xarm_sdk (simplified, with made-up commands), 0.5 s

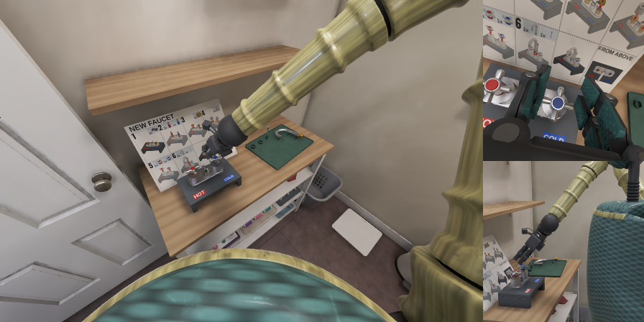R 607 142 185, 50 42 -76, 65 -76 0, 46. Base. Head 3 46. Camera 131 4 616, 70 4 -72, 5 -100 0
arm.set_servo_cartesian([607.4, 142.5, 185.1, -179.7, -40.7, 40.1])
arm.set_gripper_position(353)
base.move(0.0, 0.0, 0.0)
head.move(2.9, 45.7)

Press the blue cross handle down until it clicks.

arm.set_servo_cartesian([607.8, 142.9, 176.9, -179.7, -40.7, 40.1])
arm.set_gripper_position(2)
